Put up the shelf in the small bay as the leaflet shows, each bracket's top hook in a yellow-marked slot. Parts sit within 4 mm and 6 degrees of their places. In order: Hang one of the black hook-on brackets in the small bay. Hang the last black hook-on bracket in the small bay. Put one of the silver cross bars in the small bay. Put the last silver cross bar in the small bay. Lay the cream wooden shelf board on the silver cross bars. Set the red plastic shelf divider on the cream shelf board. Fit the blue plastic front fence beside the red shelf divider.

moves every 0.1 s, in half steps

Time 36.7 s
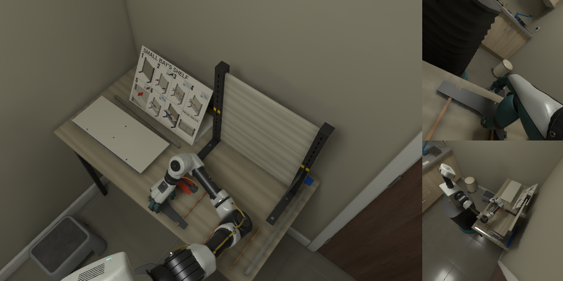C559 R459840379497600497424496435066t515506624i524587625m507587626r490540566l479539559e528809345

R498498498
hold
hold
R500508500
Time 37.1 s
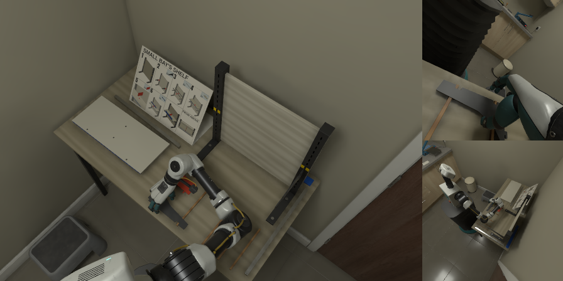C559 R459841379497600497424496435066t515506624i524587625m507587626r490540566l479539559e528809345

R500522500
R500528500500502500500
R500524500
R500518500
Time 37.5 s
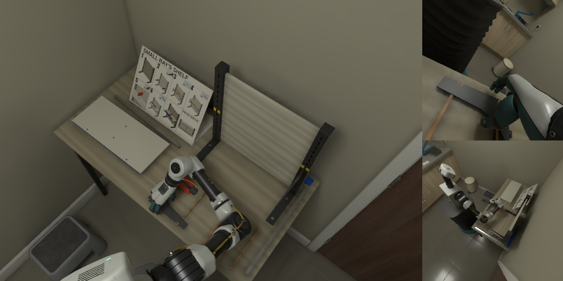C559 R459845379497600497424496435066t515506624i524587625m507587626r490540566l479539559e527811344

R500516500
R500512500
R500508500
R500502498
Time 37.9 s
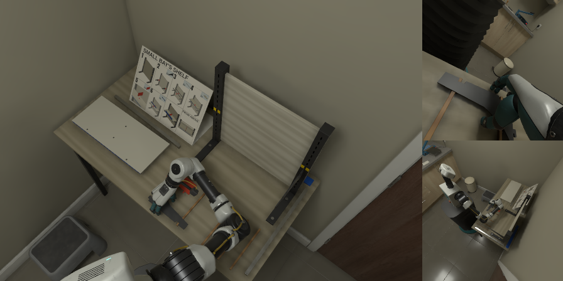C559 R460849380497600497424496435066t515506624i524587625m507587626r490540566l479539559e527812343

hold
Rt500505500i500495500m500495500
hold
Ri500495500m500495500
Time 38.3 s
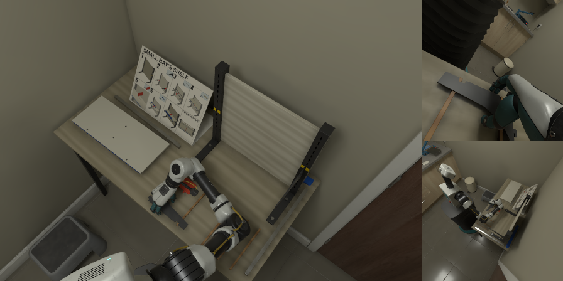C559 R460849380497600497424496435059t515509624i524583625m507583626r490540566l479539559e527812343

Rt500504500i500495500m500495500
Rt500504500i500495500m500495500
Rt500504500i500495500m500499500
Rt500504500i500495500
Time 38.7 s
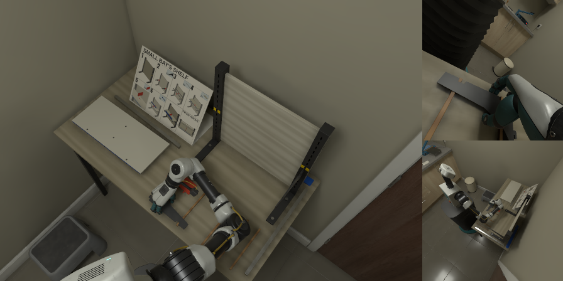C559 R460849380497600497424496435051t515513624i524577625m507580626r490540566l479539559e527812343

Rt500504500i500495500
Rt500504500i500498500
Rt500505500i500501500
Ri500501500
Rt500501500i500499500m500499500
Rt501511498i499492499m500493498r500500499l500500499
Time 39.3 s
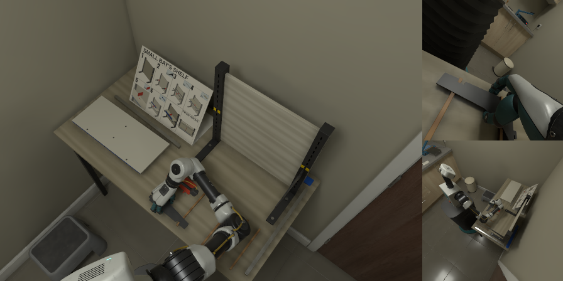C559 R460849380497600497424496435047t515517625i524576626m507581626r490540566l479539559e527812343

Rt502523495i499487498m499488497r500500497l501500497
Rt503531491i498483496m499485496
Rr500500497l501501497
Rt502531491i498482496m500485496r500500497l501501497
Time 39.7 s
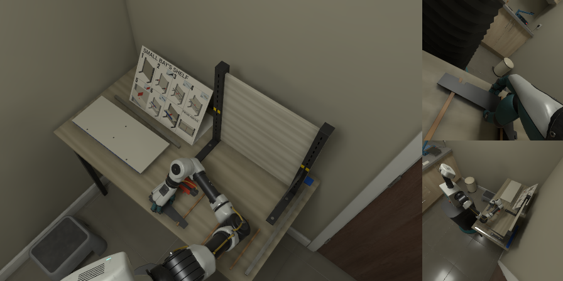C559 R460849380497600497424496435041t516520624i523574625m506577625r490540563l479539556e527812343

hold
Rr500500497l500500498
Rt501527492i499484496m499487497r500501497l500500498
Rt501522495i499487497m499490498l500500498
Rr500501497l500501498
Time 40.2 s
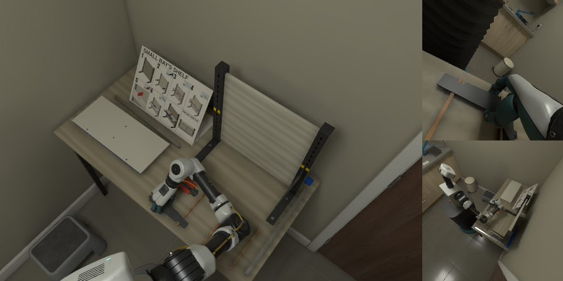C559 R460849380497600497424496435041t515519624i524573625m506577625r490541559l479540553e527812343

hold
Rr500501498
R500498500
Rr500501499l500501499
Rt502524494r500501499
Rt502527493i498485497m500488497
Rt502530491i498484496m500486496r499501499
Rt503531491i498483496
R498496498
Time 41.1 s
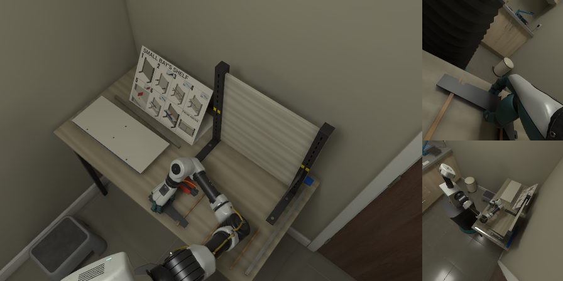C559 R460849380497600497424496435041t515519624i523573625m506577625r490543556l478542551e527812343

R498492496
R499484494t502523494i499486497m500489497
R500472496t502522495i499487497m500490498
R500462496t502525494i499486497m499489497
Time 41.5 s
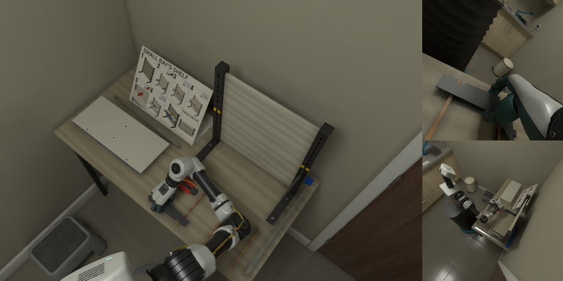C559 R460847380497600497424496435041t515519624i524573625m507577625r489543556l478542551e527811343

R500454498t502528492i498485496m499487496
R500456498t503531491i498483496m499485496
R498464498
R500476498
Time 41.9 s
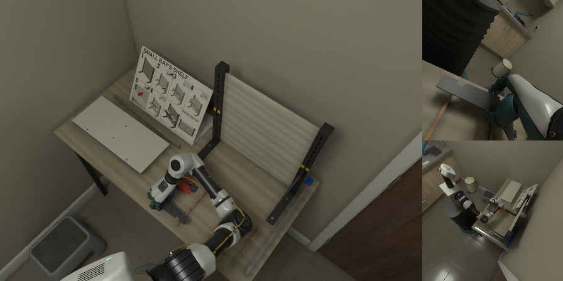C559 R459839380497600497424496435041t515519624i524573625m506577625r489543556l478542551e528809346

hold
hold
hold
R493486507499506506500
R486474518496516513500
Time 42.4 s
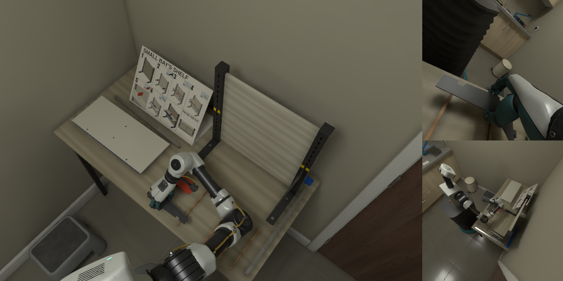C559 R460839380497600497424496435041t515519624i524573625m506577625r489543556l478542551e529808346

R480460533495524521500
R477454541491528525500
R476452549490530532500
R476454553490530535500
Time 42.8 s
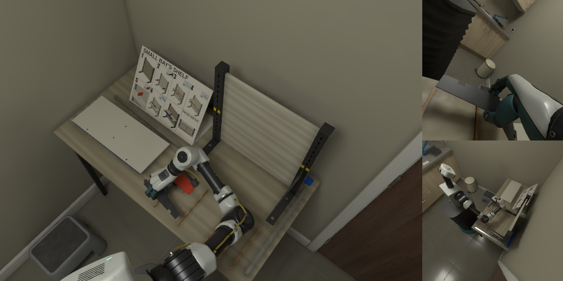C559 R454830388478597493415477452041t515519624i524572625m506577625r489543556l478542551e530805348

R480456553493528537500
R481456555493528539500
R482456553493526539500
R482458553493526539500
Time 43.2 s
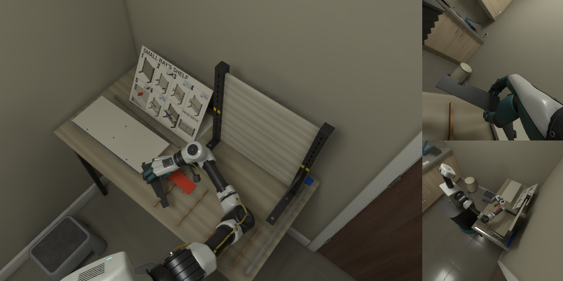C559 R449822400452587494417452471041t515519624i524572625m506577625r489543556l478542551e530805348

R482460551493526539500
R482462551493526539500
R482460551493526539500
R482460551493526541500
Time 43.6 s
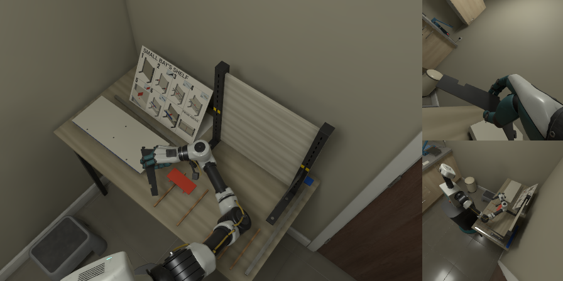C559 R445814411429571500430430488040t515519624i524572625m506576625r489543556l478542551e527808347

R482462549493524541500
R484464548493524541500
R484464548495524539500
R484464548495526539500
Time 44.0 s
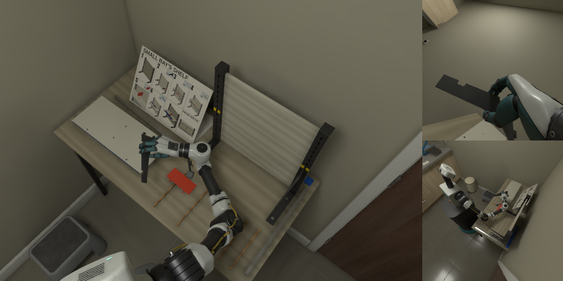C559 R441807422413549511451413502040t515519624i524572625m506576625r489543556l478542551e520814347

R482462547495526541500
R481464545493526541500
R481464545493526541500
R481464545495526539500
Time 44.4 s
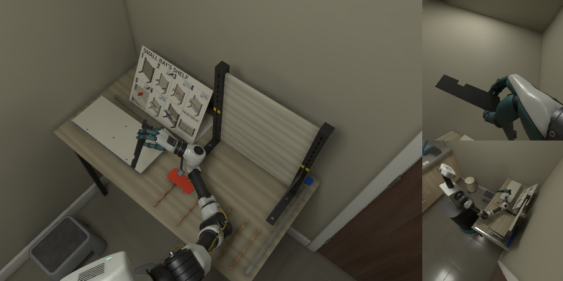C559 R438799433406523525479403513040t515519624i524572625m506576625r489543556l478542551e510819346

R481464543495526537500
R483464538494524533500
R484470530493520527500
R489476522495516521500
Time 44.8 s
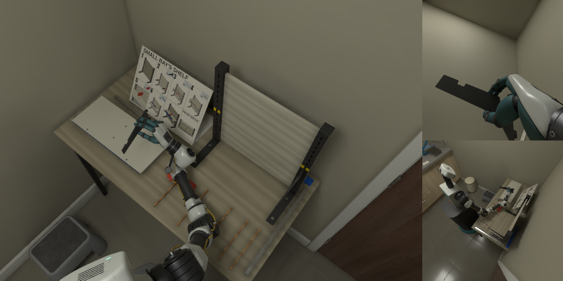C559 R434793442408503540505402519040t515519624i524572625m506576625r489543556l478542551e499822346

R493484511498510512500
hold
hold
hold
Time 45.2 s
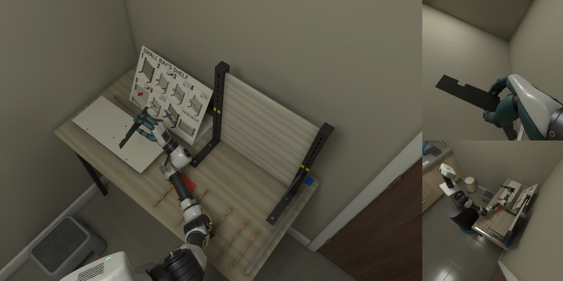C559 R434791444410499544511403519040t515519624i524572625m506576625r489543556l478542551e496823346

hold
hold
R499492494
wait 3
B500500499
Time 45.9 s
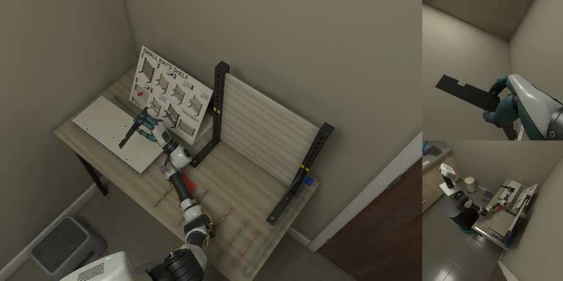C559 R434791444410499544511402519040t515519624i524572625m506576625r489543556l478542551e496823345

B497498490
B491496473
B484494455
B480493444
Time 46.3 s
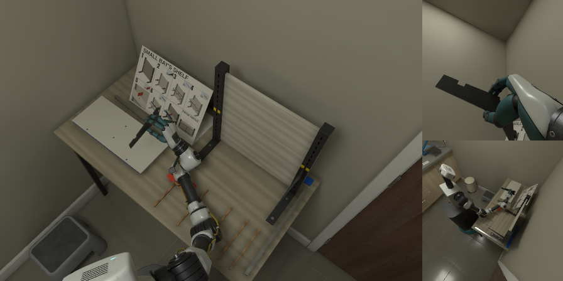C559 R449791443413499550512403519040t515519624i524572625m506576625r489543556l478542551e506823340

B478492438
B480492441
B484493452
B489495467
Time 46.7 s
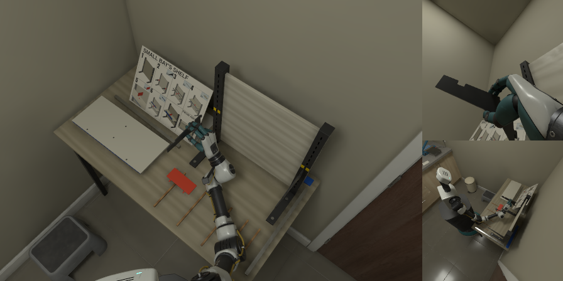C559 R485790436422499563515402516040t515519624i524572625m506576625r489543556l478542551e525823325

B495498485
hold
hold
hold
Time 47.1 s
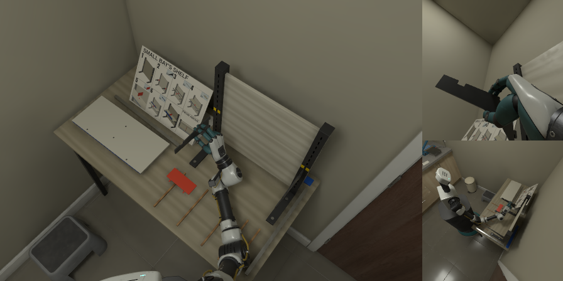C559 R493791434425499566515402516040t515519624i524572625m506576625r489543556l478542551e528823323

hold
hold
hold
hold
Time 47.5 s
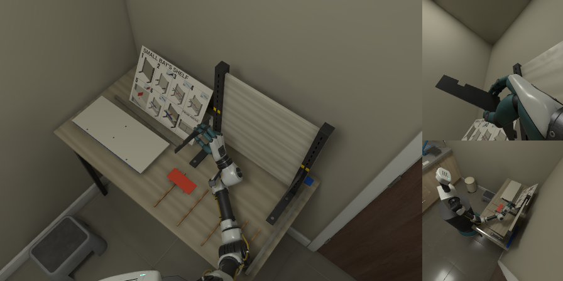C559 R493791434425499566515402516040t515519624i524572625m506576625r489543556l478542551e528823323

hold
R510498513500498500500
R520500528
R525500535500498500500
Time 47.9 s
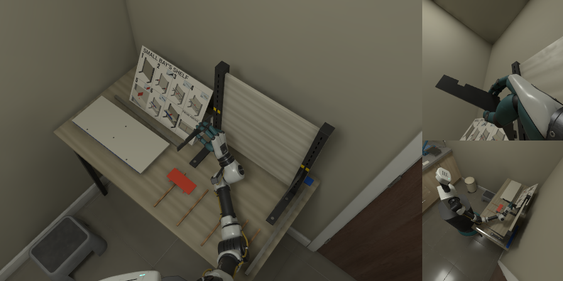C559 R496791438424499565515403516040t515519624i524572625m506576625r489543556l478542551e527821326

R522502528500498500500
R512498515500498500500
hold
hold
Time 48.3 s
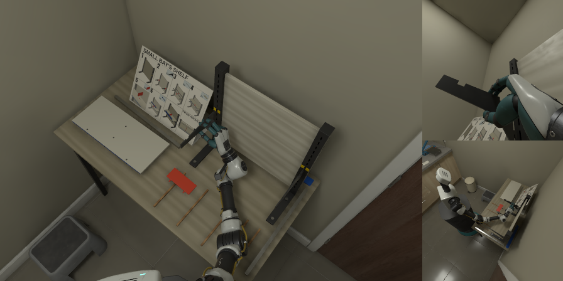C559 R498792441423499564515403517040t515519624i524572625m506576625r489543556l478542551e526818331

R500494496
hold
R502496500
R502496504m500487497
R505496505
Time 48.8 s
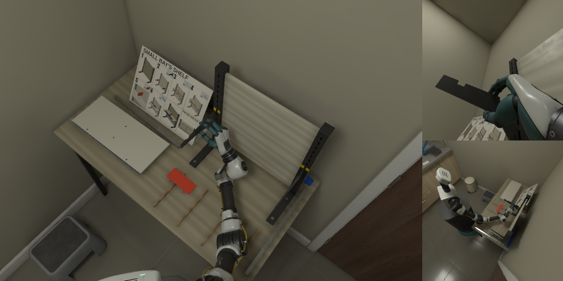C559 R498792442423499564515403517040t515519624i524572625m506576625r489543556l478542551e525817331

R507494505
R507496505
R507494505
R505494505
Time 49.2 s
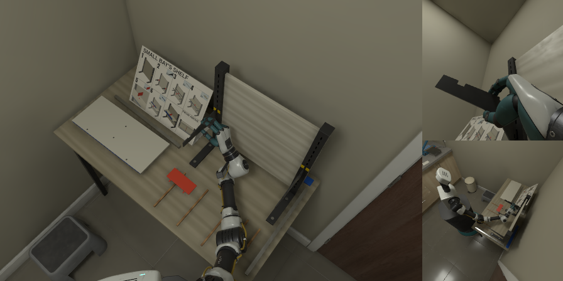C559 R500793444423499564515403516040t515519624i524572625m507576625r489543556l478542551e525816333

R505494505
R504494503
R504494503
R504494503
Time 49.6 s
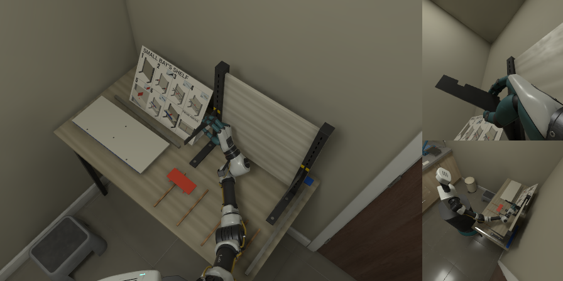C559 R501792445423499564515403516040t515519624i524572625m507576625r489543556l478542551e524814335

R506494503
R504494503
hold
hold
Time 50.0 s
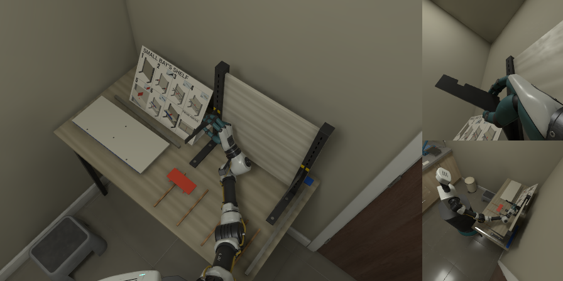C559 R502792446423499564515403516041t516518624i524572625m507576625r489543556l478542551e524813337

R500494496
hold
hold
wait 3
R500498496
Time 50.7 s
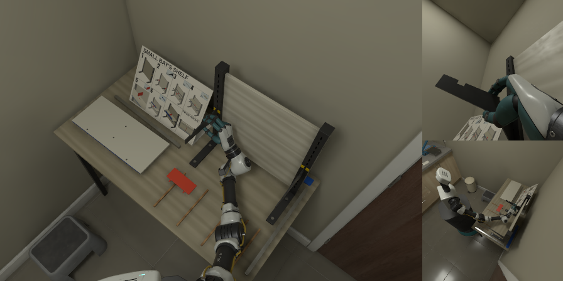C559 R502792446423499564515403517040t515518624i524572625m507576625r489543556l478542551e524813337

R500502496
R500504496
R498506496
R498506496
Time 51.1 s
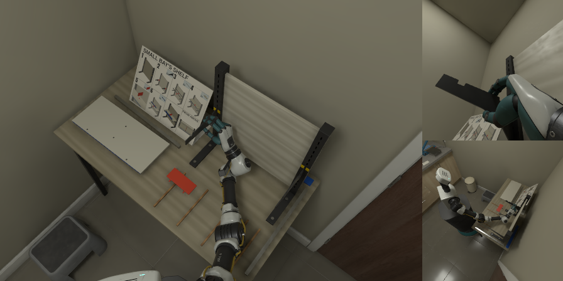C559 R502794446423499564515403516040t515518624i524572625m507576625r489543556l478542551e524813337

R500506496
R500504498
R500508498
R498510498
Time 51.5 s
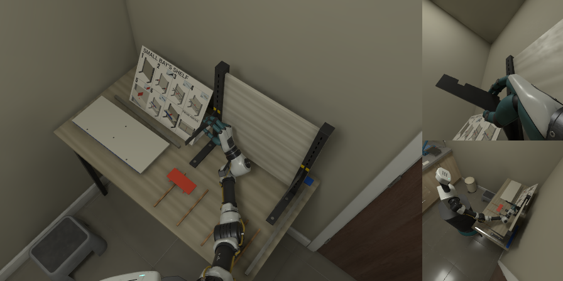C559 R502795446423498564515402516040t515520624i524573626m507577626r489543556l478542551e523812338

hold
R500494498500500500500i498481495m498484495
R500494498
hold
